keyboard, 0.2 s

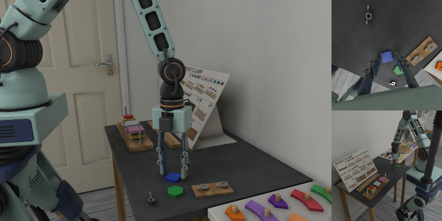R 12 354 662, 0 100 0, 91 0 -42, 51. Base. Camera 386, -1 26 96, 100 3 0

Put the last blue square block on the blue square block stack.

> f5
